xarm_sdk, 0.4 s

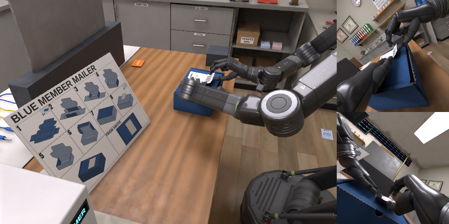R 483 155 115, 81 22 -54, 52 14 84, 17, tips 14 30 124, 24 62 125, 7 62 125, -10 40 66, -21 40 59. L 506 262 33, 11 -32 -94, -49 81 -33, 30, tips 55 -104 74, 26 -142 98, 4 -155 101, -18 -147 96, -40 -122 85. Base. Camera 91 1065 637, 46 -66 -59, -83 -56 0
right.set_servo_cartesian([482.6, 155.3, 114.6, 122.7, -0.1, 105.1])
right.set_gripper_position(152)
right.move_thumb(14.1, 29.8, 124.4)
right.move_index(23.9, 62.0, 125.1)
right.move_middle(6.7, 62.0, 124.9)
right.move_ring(-9.8, 40.1, 66.1)
right.move_little(-21.1, 39.5, 59.3)
left.set_servo_cartesian([505.9, 262.0, 33.2, -160.8, -3.8, -149.9])
left.set_gripper_position(263)
left.move_thumb(55.1, -103.8, 74.3)
left.move_index(26.4, -142.5, 98.1)
left.move_middle(4.0, -154.6, 100.8)
left.move_ring(-17.8, -146.6, 95.7)
left.move_little(-40.3, -122.0, 85.4)
base.move(0.0, 0.0, 0.0)

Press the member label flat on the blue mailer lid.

right.set_servo_cartesian([451.1, 135.1, 122.3, 122.9, -0.1, 105.0])
right.set_gripper_position(136)
right.move_thumb(15.2, 31.2, 124.4)
right.move_index(23.8, 61.3, 125.2)
right.move_middle(6.6, 62.0, 124.9)
right.move_ring(-9.8, 40.0, 65.9)
right.move_little(-20.9, 39.6, 59.4)
left.set_servo_cartesian([502.3, 264.3, 28.4, -164.1, -5.1, -149.5])
left.set_gripper_position(130)
left.move_thumb(55.0, -103.8, 74.3)
left.move_index(25.5, -139.6, 101.0)
left.move_middle(3.1, -148.1, 107.7)
left.move_ring(-20.6, -145.9, 93.8)
left.move_little(-40.1, -120.3, 87.2)
